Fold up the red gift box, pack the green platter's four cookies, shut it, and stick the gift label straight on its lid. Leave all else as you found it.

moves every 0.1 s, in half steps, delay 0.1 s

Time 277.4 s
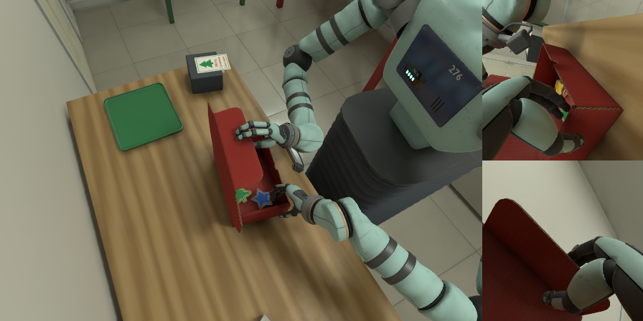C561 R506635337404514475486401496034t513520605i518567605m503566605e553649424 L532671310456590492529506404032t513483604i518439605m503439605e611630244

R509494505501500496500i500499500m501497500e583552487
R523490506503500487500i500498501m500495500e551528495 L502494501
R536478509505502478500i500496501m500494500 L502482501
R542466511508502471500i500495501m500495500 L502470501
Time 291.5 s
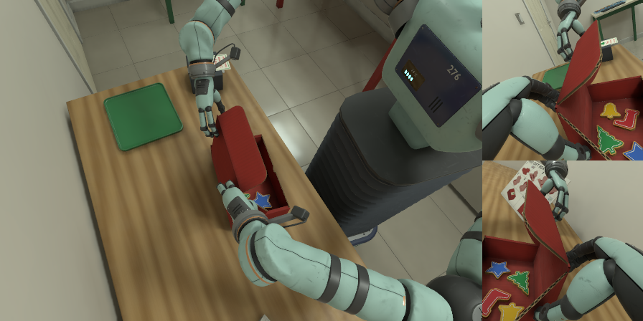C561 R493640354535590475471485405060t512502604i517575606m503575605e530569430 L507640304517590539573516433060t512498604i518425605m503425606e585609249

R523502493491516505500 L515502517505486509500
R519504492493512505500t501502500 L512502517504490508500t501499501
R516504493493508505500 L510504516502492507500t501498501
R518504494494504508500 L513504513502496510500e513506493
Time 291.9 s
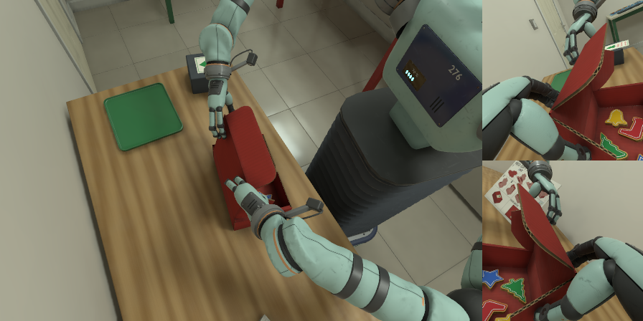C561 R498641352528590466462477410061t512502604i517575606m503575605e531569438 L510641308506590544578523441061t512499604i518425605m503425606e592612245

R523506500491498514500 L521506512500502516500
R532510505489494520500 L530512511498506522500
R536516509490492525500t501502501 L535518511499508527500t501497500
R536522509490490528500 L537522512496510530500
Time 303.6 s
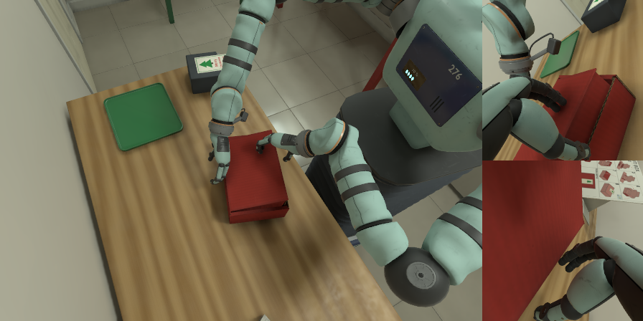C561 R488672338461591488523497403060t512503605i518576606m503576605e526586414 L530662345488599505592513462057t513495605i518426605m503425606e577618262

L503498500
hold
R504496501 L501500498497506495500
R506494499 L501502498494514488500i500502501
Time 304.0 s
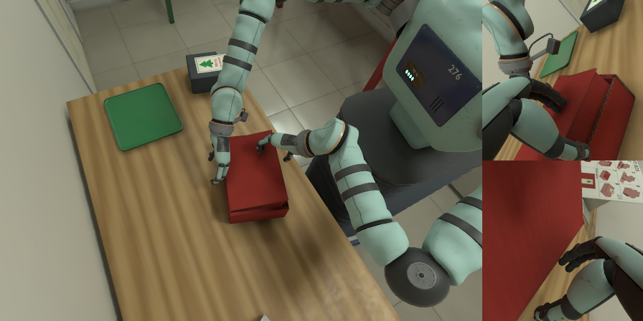C561 R488672338461591488523497403060t512503605i518576606m503576605e526585414 L530662345488599504591512461056t513495605i518426605m503427605e577618262

R502484501 L503506497493518484500
R495472503 L503508497491520482500
R496460515 L503510497490518484500i500503500m500499500
R501450527 L501512498491518485500
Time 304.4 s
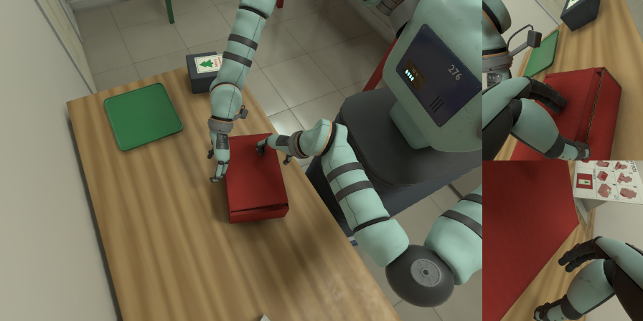C561 R488668339461591488523497403060t512503605i518576606m503576605e526583415 L530664344500600499586499449056t513495605i518426606m503427605e575613262

R505450532 L501510498494514488500
R503456531 L503510500495510491500i500503500
R502470520 L503510500
R502486507 L503508500
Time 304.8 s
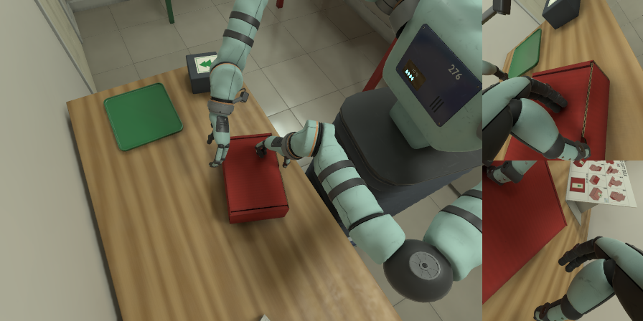C561 R488660345461591488523497403060t512503605i518576606m503576605e527574421 L530666343507600494580491441055t513495605i518428606m503426605e573610263

Li500499500
Li500498500
R503496500 Li500497500
hold
Li500497500m501500501
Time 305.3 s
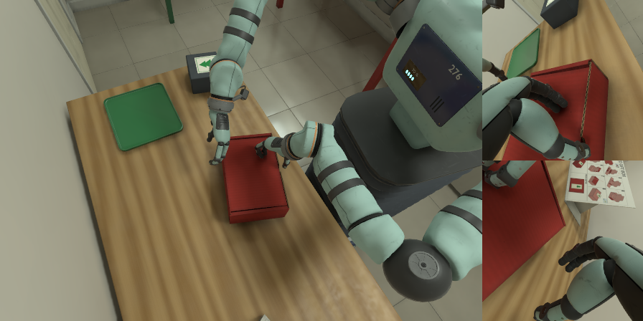C561 R488658346461591488523497403060t512503605i518576606m503576605e528573422 L530667343508600494580490441055t513495605i518429606m503426605e573610264

Li500497500
hold
Li500497499
R502496501
hold
Li500501500
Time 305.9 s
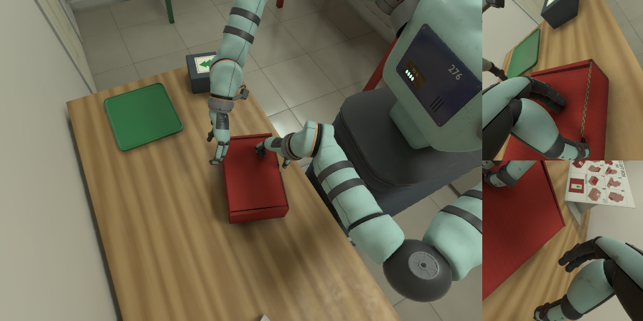C561 R488658346461591488523497403060t512503605i518576606m503576605e528573422 L530667343507600494580491441057t513495605i518424605m504426605e573610263

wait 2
Re498514509
Re495528516
Re497530523
Re496532520
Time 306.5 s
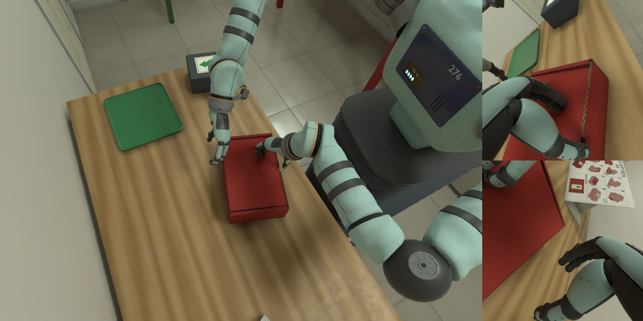C561 R488658345461591488523497403060t512503605i518576606m503576605e527575424 L530667343507600494580491441056t513495605i518426605m504426605e572610263

Re498532522
Re498542524 L503502500
R503498500e500550528 Lm500500501
Re502562530
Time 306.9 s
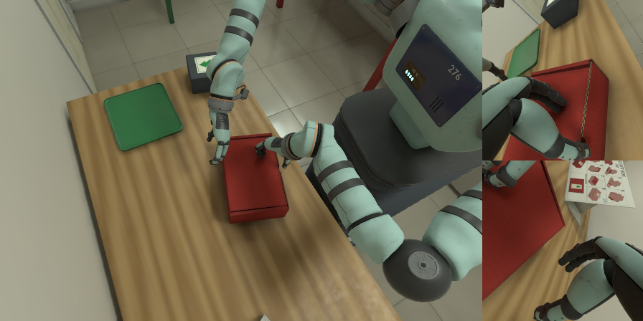C561 R488658346461591488523497403060t512503605i518576606m503576605e527582429 L530667343507600494580491441056t513495605i518426605m504426605e573610264

Re504574529
Re508578525
Re512582517
Re514586509
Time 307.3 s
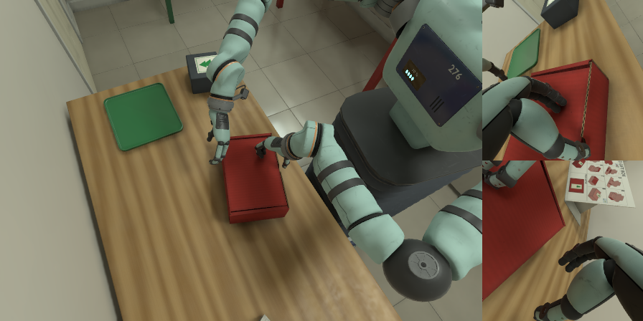C561 R488658346462592488523497403060t512503605i518576606m503576605e528596435 L530667344507600494580491441056t513495605i518426605m503427605e573610264

R501496498e519588502
R501496498499500502500e522590495 Lm500499501
Re527586486
R502490501t500503500i500497500m500496500e525570482 L503496500t500497500i500505500m500504500
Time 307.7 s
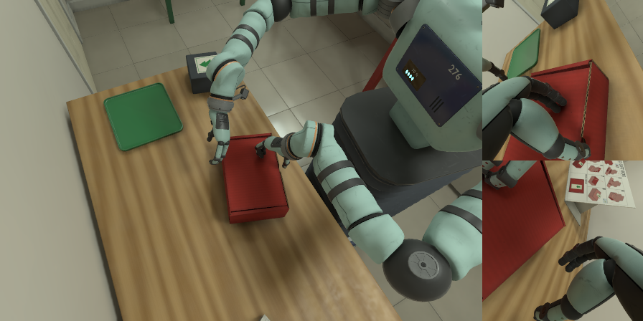C561 R488658346462592488523497403060t512503605i518576606m503576605e532615437 L530667344507600494580491441056t513495605i518426605m503427605e572610264

R502468507502498504500t500509500i500491500m500490500e509526495 L504476498t500491500i500511500m500510500
R511452522507494508500t500512500i500489500m500489500 L499452494501502498500t500489500i500513501m500512500
R523456554516482518500t500505500i500498500m500499500 L491442482502506501500t500489500i500512501m500512500
R533472586525472526500t500499500i500499500m500499500 L483446471502510501500t500490500i500512500m500513500
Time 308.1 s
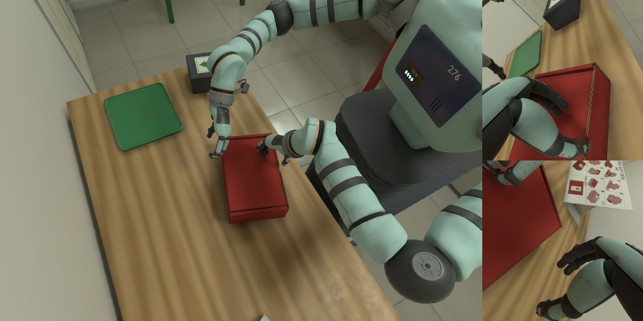C561 R489653348459591489525499403045t512510605i518568606m503568605e535622437 L530662343508600494580490440041t513488605i518435605m503435606e572607263

R538486603529468528500t500502500i500497500m500497500 L477466458503514503500t500490500i500507500m500506500
R540492607530468530500t501509499i499492499m500495499 L471486450503516503500t500490500i500507500m500506500
R540496607533468529500t501500500i500499500m500499500 L469496446503518503500t500496499i500506499m500503499
R540500607533466529500t500501500i500499500m500499500 L469496446503518505500t500500499i500503500m500502500
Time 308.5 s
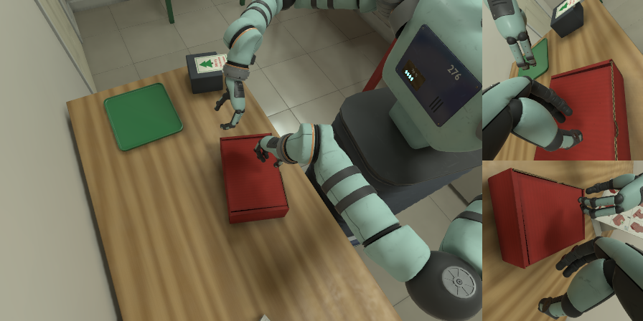C561 R495649369442581495543525413038t513513605i518564605m503565605e539612456 L525655334506600496574493433019t513477605i518446606m503445606e576602256

R538502608533466529500i500501500 L469496446503518505500t500498499i500502499m500502499
R537504610534466531500 L470498448505518504500t501487496i500507497m500504498
R537508610533466532500t500501500 L470498448505518504500t500499501i500499500m500501500
R536514609532468531500 L472498449502518504500t500498500i500502500m500501500
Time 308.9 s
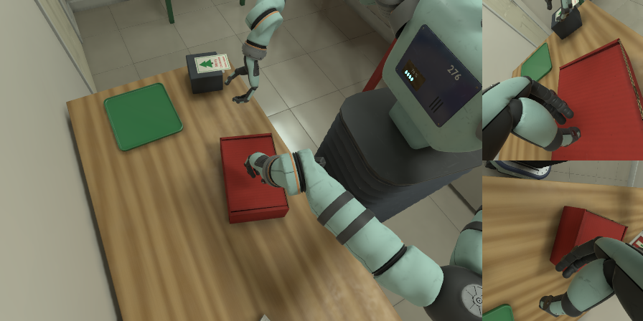C561 R502649393425566497552556436037t513514605i518564605m503564605e550601474 L517654323503600498564497423010t513473603i518451605m503449605e580603252

R533520609533468529500 L474496453502516504500t499506502i500495502m500498501
R530526609533468529500 L479496462502512504500t500502501
R528534608532468531500 L491498480
R526534595529470528500 Li500499500
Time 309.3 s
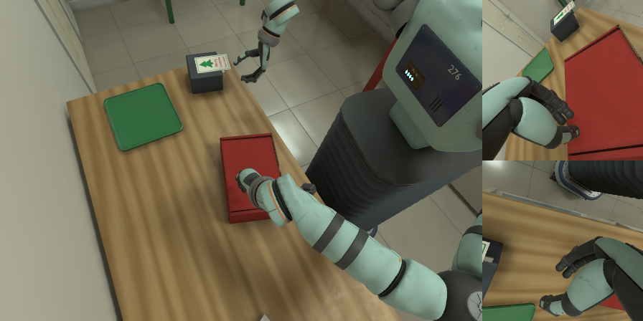C561 R508653417413548490548580465036t513515605i518564605m503564605e567587487 L511654313500600500554500416011t513473604i518449605m503449605e582605251

R520526568522478520500 L503498500500500500500
R515518545516486513500
R509514536512490510500 L501498498
R508514535511490509500
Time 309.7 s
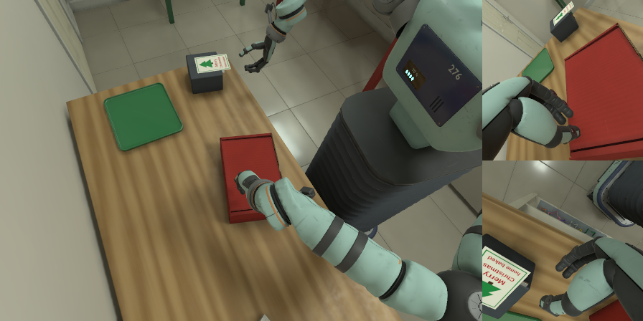C561 R512659433409536481538591487036t513515605i518564605m503564605e577579490 L511654312500600500554500416012t513473605i518448605m503448605e582605251

R509516536510490510500e516500505
R506518531510488510500e526526513
R499520530511488512500e535548521
R493520538513490513500e538552520
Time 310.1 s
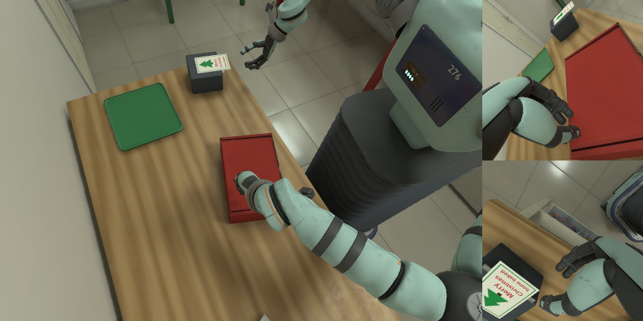C561 R513663440408530475532595497036t513515605i518564605m503564605e580579491 L511654312500600500554500416012t513473605i518448605m503448605e582605251

R490520538513490513500e540558517
R479520519508494509500e526564513
R466514498e499560502 Le497500503
R472506490e491540498
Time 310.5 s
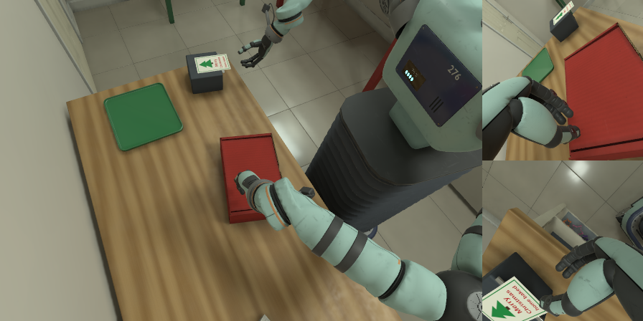C561 R511668446408526471525597507036t513515605i518564605m503564605e588591495 L511654312500600500554500416012t513473605i518448605m503448605e582605251

Re496516499
hold
R504496498
hold
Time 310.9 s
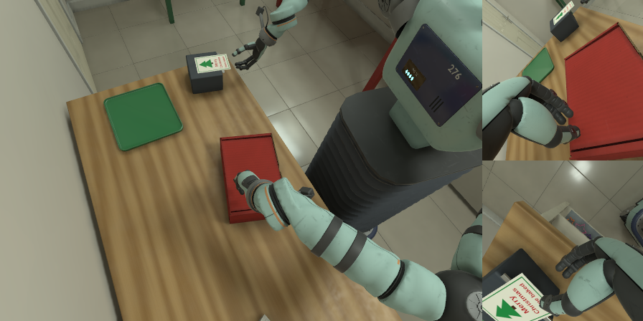C561 R506670445408525471524597507036t513515605i518564605m503564605e587596495 L511654312500600500554500416012t513473605i518448605m503448605e582605251

R501496498t500502500i500499500m500499500
R488496496501498498500t500505500i500495500m500495500
R474496491t500505500
R466496491t500505500i500495500m500495500
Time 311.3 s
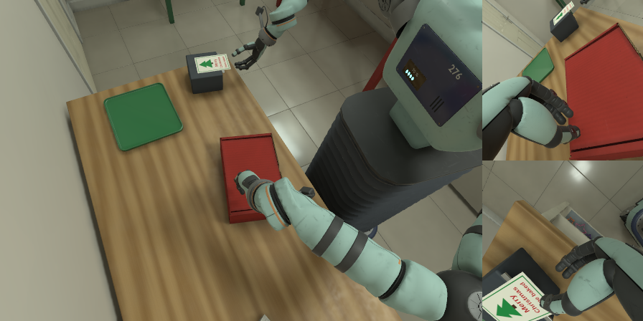C561 R504670445408525470524597508033t513516605i518562605m503562605e585597494 L511654312500600500554500416012t513473605i518448605m503448605e582605251

R468496489t500505500i500495500m500495500
R475494490t500504500i500495500m500495500
R485496493t500505500i500495500m500495500
R495496496t500505500i500495500m500495500
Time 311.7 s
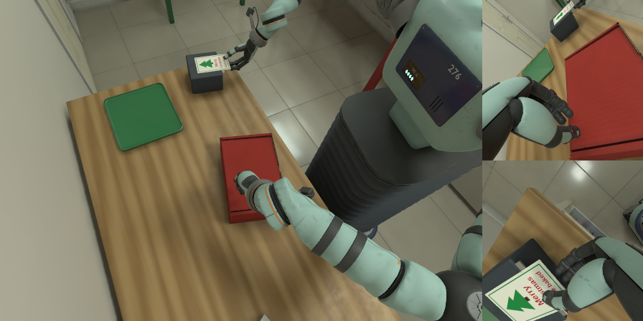C561 R497669443408526470524597508021t513522605i518556605m503556605e581601493 L511654312500600500554500416012t513473605i518448605m503448605e582605251

Rt500505500i500495500m500495500
Rt500505500i500495500m500495500
Rt500505500i500495500m500495500
Rt499505500i500495500m500495500
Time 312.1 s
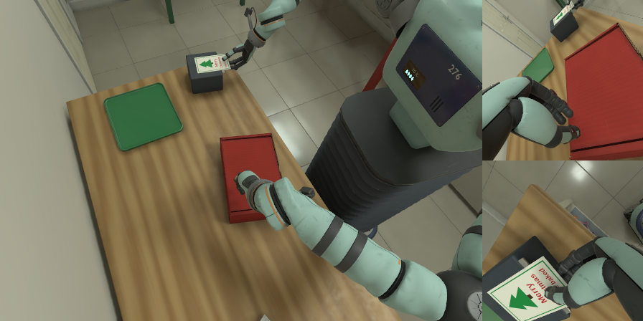C561 R496669442408526470524597508010t513527605i518550605m503550605e581601492 L511654312500600500554500416012t513473605i518448605m503448605e582605251

Rt499505500i500495500m500495500
Rt500505500i500494500m500495500
Rt500505500i500496500m500498500
Rt501505498i500497498m500499499
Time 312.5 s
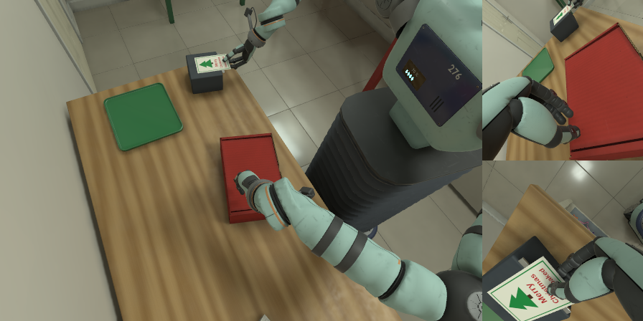C561 R496669442408526470524597508000t512533605i518545606m503544605e581601492 L511654312500600500554500416012t513473605i518448605m503448605e582605251

Rt501509496i499495497m500498498
Rt501512495i499494497m500496498
Rt501510496
R503488500503500493500i500493497
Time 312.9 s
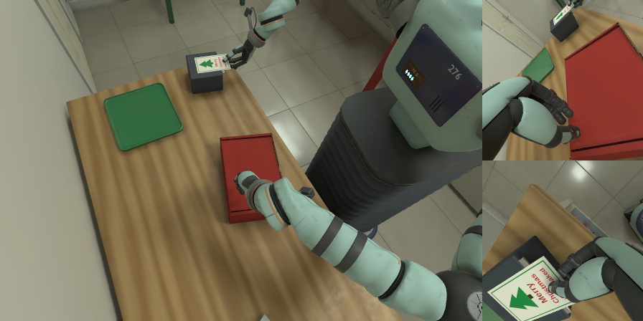C561 R496669442408526470524597508000t513534604i517544605m503544605e581601492 L511654312500600500554500416012t513473605i518448605m503448605e582605251

R501478498505500484500
R501472498504500483500
R501468498503500484500
R506460499
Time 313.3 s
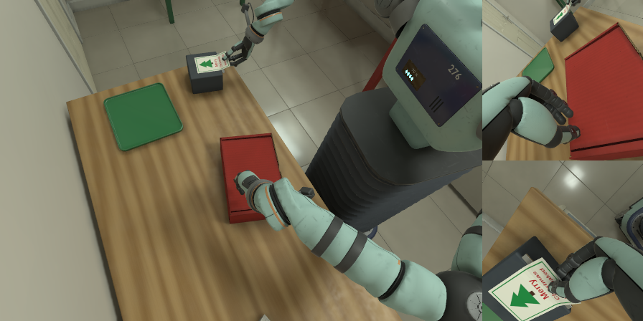C561 R496667442411535471533594510000t513534604i518543605m503543605e577596491 L511654312500600500554500416012t513473605i518448605m503448605e582605251

R513454500
R527446486
R539442465501500498500
R540460435501502498500
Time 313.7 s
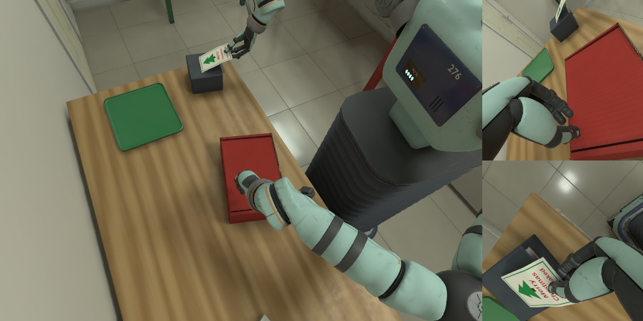C561 R498657441412538471537592511000t513534604i518543605m503543605e578586491 L511654313500600500554500416012t513473605i518448605m503448605e582605251

R533482406
R528494392498502499500
R528496389498504499500
R530494390
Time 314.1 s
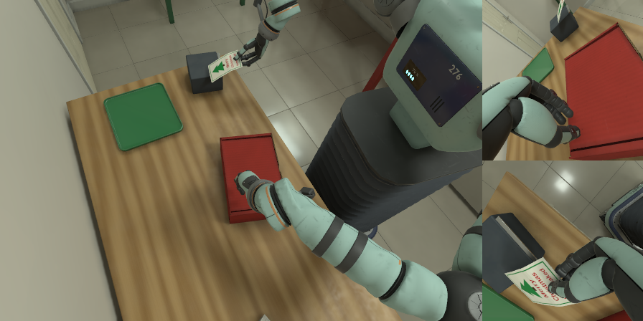C561 R506653423412539473538592511000t513534604i518543605m503543605e572595489 L511654312500600500554500416012t513473605i518448605m503448605e582605251

R530494390501502498500e415564436
R530496390500502497500e398512420
R529496395500502497500e387450408
R529496397500502497500e389426392
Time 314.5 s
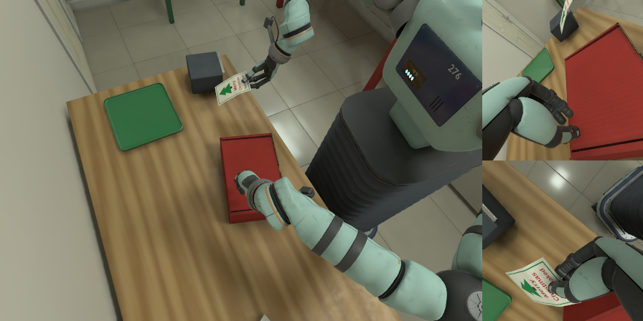C561 R512652399412540475539592510000t513534604i518543605m503543605e554607476 L511654312500600500554500416012t513473605i518448605m503448605e582605251

R529496397501504498500e402438379
R530496396e423468373
R530494393500502497500e444488369
R530496393500502497500e458482368
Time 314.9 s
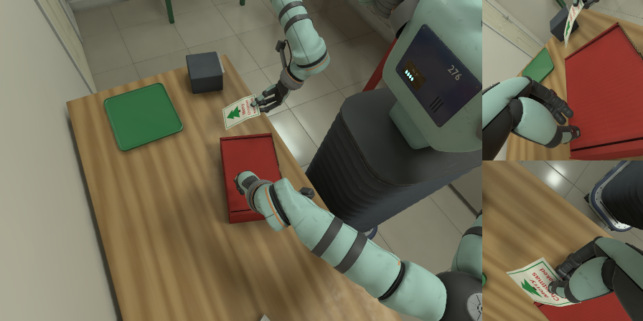C561 R518652376411540477539591509000t513534604i518543605m503543605e532596449 L511654312500600500554500416012t513473605i518448605m503448605e582605251

R530496393500502497500e472470364
R530500396500502497500e485464369
R527506401498502496500e500470376
R521518427501502493500i499495498m501496498
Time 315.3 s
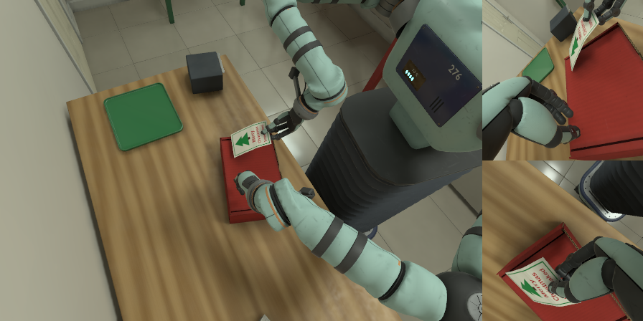C561 R524652353412542479541591509000t513534604i518543605m503543605e526589419 L511654312500600500554500416012t513473605i518448605m503448605e582605251

R510532462500500490500
R504530488499498492500
hold
R502500504498500499500
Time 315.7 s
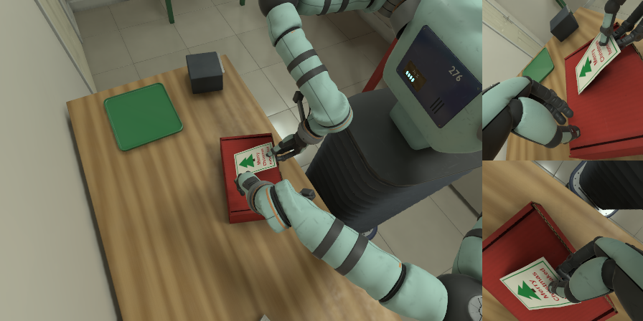C561 R527658342413546481545589509000t513534604i518543605m504543605e527592407 L511654312500600501554501416012t513473605i518448605m503448605e582605251

hold
hold
R497502500 L500500513
R490510502500498500500 L495504535
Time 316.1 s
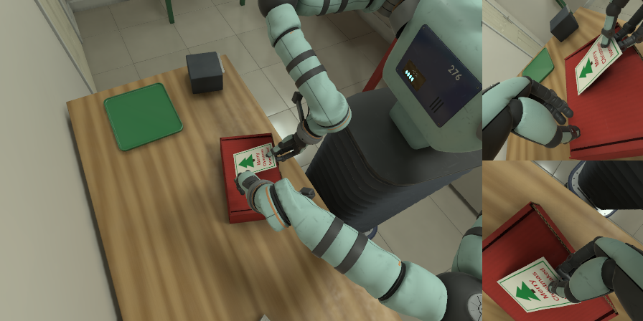C561 R527659342414547480546588509000t513534604i518543605m504543605e527592407 L511654312500600501554501416012t513473605i518448605m503448605e582605251

R491516505 L492506558
R496520505500498500500 L489508574
R500514503 L489512581
R503504503 L487512580
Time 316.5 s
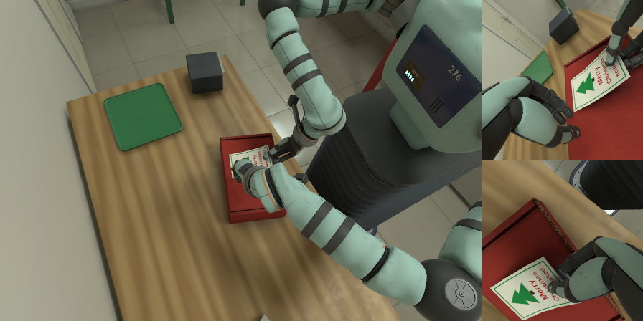C561 R525663342414547479546588509000t513534604i518543605m504543605e527595408 L509656323500600500554500416012t513473605i518448605m503448605e576606257

L490518569
L492528551
L493532531
L497530513
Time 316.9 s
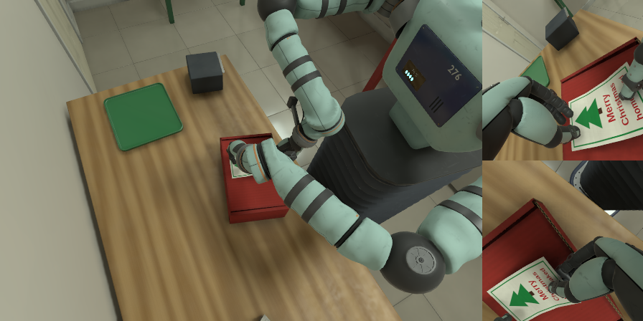C561 R525663342414547479546588509000t513534604i518543605m504543605e527595408 L506661337500600500554500416012t513473605i518448605m503448605e570610267

L502524501
L503518500
L503510500
L503510500
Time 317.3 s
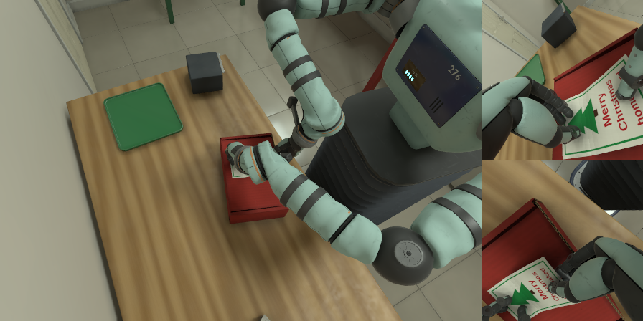C561 R525663342414547479546588509000t513534604i518543605m504543605e527595408 L505667339500600501554501416012t513473605i518449605m503448605e570613270

hold
hold
Rt500507498i500496499m500497499
Rt500502500i500499500m500499500
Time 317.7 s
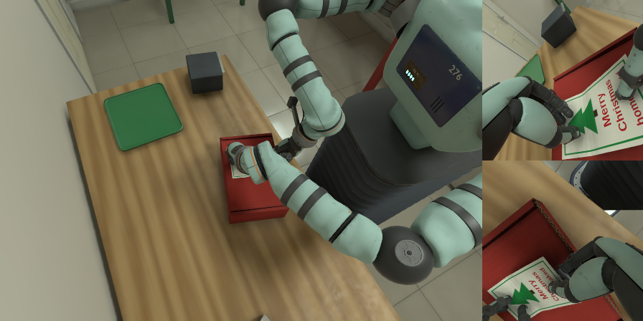C561 R525663342414547479546588509000t513534604i518543605m504543605e527595408 L505667339500600501554501416012t513473605i518449605m503448605e569613270

Rt500499500i500501500m500501500 Lt500499500m500500501
Rt500499500i500502500m500502500
R500498500t500498499i500502499m500502499
Rt500497500i500503500m500502500
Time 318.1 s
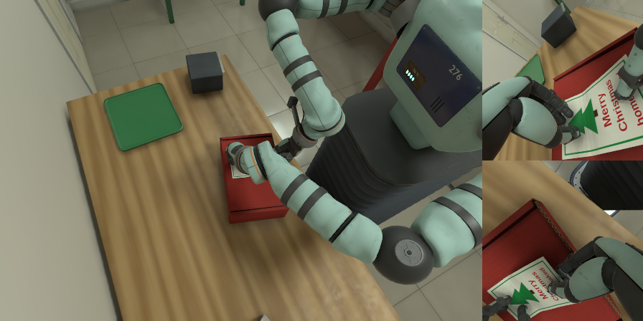C561 R525663342414547479546588509000t513533605i518544605m504545605e527595408 L505667339500600501554501416012t513473605i518449605m503448605e569613270

Rt500494500i500507500m500507500 Lt499499499
Rt500488500i500515500m500512500
Rt500489500i500517499m500512500
Ri499511500m500512500 L503508500498500499500i500499500
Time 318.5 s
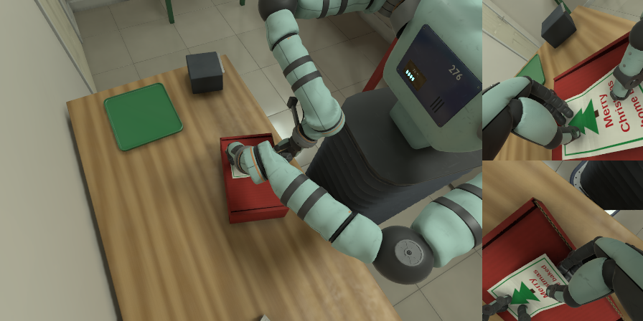C561 R525663342414547479546588509011t513527604i518551605m504550605e527595408 L505667339500600501554501416012t513474604i518449605m503449605e569613270

Ri500503500m500511500
Ri500498501m500512500 Lt500499500i500498500
Rm499512500
Rm499513500 Lt501497500i500501500m501500500
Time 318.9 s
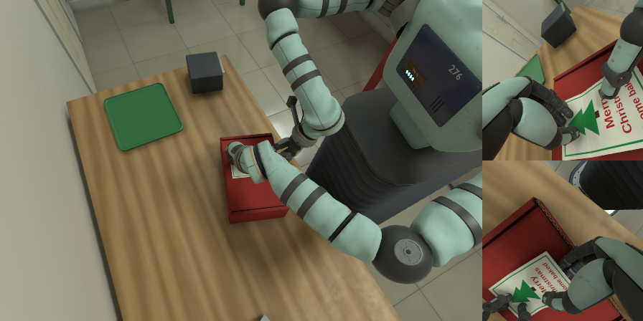C561 R525663342415548479547588509025t513520604i518561605m504554604e527595408 L505667339500600500554500416011t512473604i518449605m503450605e569613270

Rm499514501 L503508497t501493498i500504499m500502499
Rm499515502 Lt502489497i500508498m500503499
Rm499515503 Li500507498
R502504501m499515503 Lt501495499i500502500m500501500
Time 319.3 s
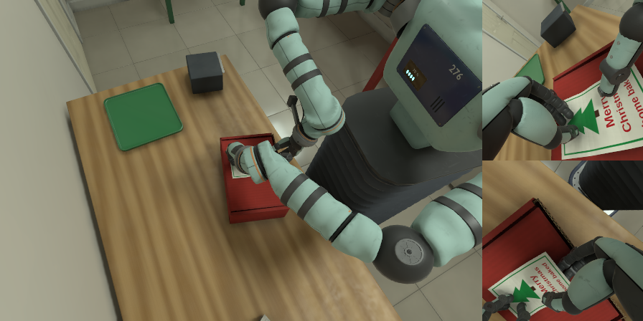C561 R525662342415548479547588509026t513519604i518560605m504556603e527595408 L505667339500600500554500416006t513471603i518452604m504451604e569613270

R500502503m499515502 Lt501498500i500498501m500499501
R500500503m499514501
R502498501m499513501 Lt501500500i500497501
R503496503 Lt500501500i500497501m500498501
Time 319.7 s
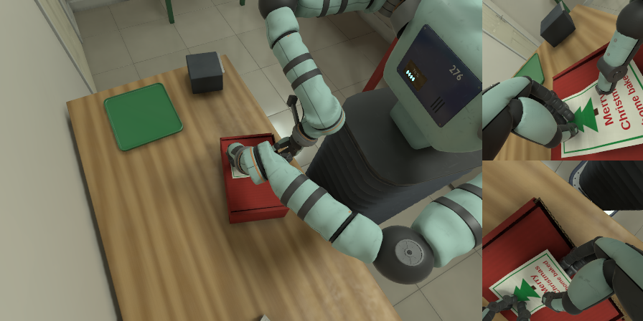C561 R525662342415548479547588509028t513519604i518560605m503561605e527595409 L505667339500600500554500416004t513470603i518454604m504452604e569613270

R507496503m499509501 Lt500501500i500497501
R525494507 Lt500502501i500496501
R537492517m500504500e502480488 Lm500497501
R535486536m500503500e498464506 Lt500502501
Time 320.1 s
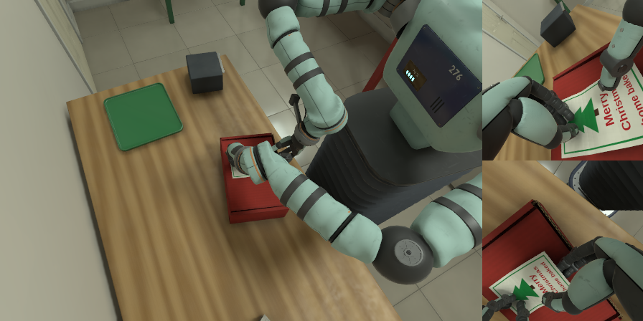C561 R526661342414547479547588509031t513519604i518560605m503566606e527594408 L505667339500600500554500416004t513470603i518454604m504452604e569613270

R523480557m500501500e495466535 L502504501t500503501
R502472577m501493500 L502498501i500497501
R485468588m501492499 L506488502
R481466593m500493499 L522480505t500502501m500498501
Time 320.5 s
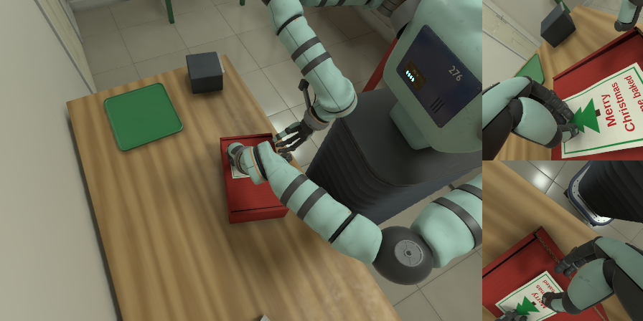C561 R532657354414547479546588509031t513519604i518560605m503567606e526587415 L505667339500600500554500416007t513471604i517451605m504451604e569613270

R483466594 L539478506i500498500
R483464591m500498500 L547492505
R485466585e535466603 L543506504
R486472571e536466586 L524512502
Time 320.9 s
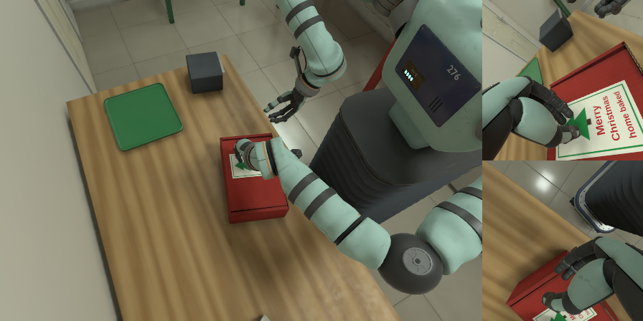C561 R527650374415547479546588509028t513519604i518560605m503560605e529579439 L512664340500600500554500416011t513473605i517449605m504449605e571611265

R488480552e532474559 L510514500
R494490526e516486531 L503514500
R498496506e503496505 L500508500
hold
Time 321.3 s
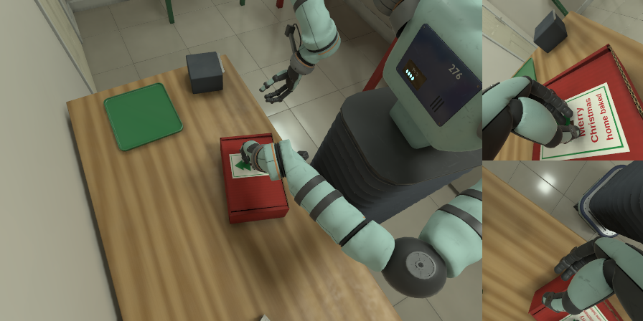C561 R525646385414547479546588509028t513519604i518560605m504559605e536574453 L515667341500600500554500416012t513473605i517448605m504449605e573613265

R501498498
L501506498t499500499m500499500
hold
Lm500498501
Lt499499500
Rt500496500i500503500m500504500 L501502498
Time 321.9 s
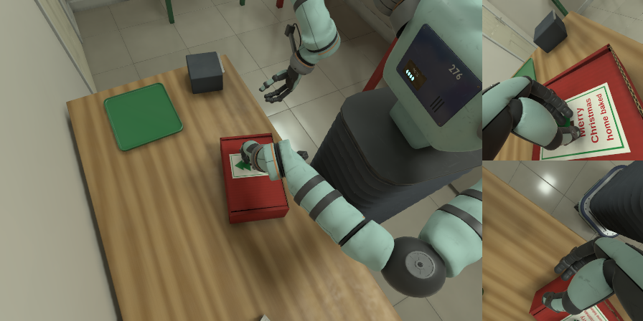C561 R525646385414547479546588509028t513519604i518560605m504559605e536574453 L515667341500600500554500416012t513474604i517449605m504449605e572613265

R498496499t500491500i500509500m500509500 L501496498
R497494500t500486500i500514500m500514500 L506486499i500500501
Rt500487500i500513500m500513500 L522478502
R502496501 L539480503
R503498500499500502500 L546494504m500501500
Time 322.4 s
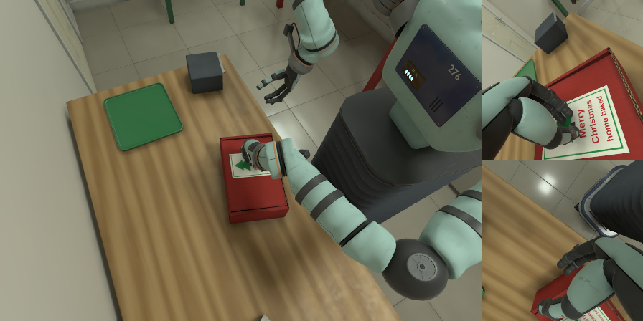C561 R524646385414547479546588509052t512507605i518572606m503572605e536573453 L516665341500600500554500416012t512473604i517448606m504447606e573612264

L543506504
L524512502
L507514501
L502512501
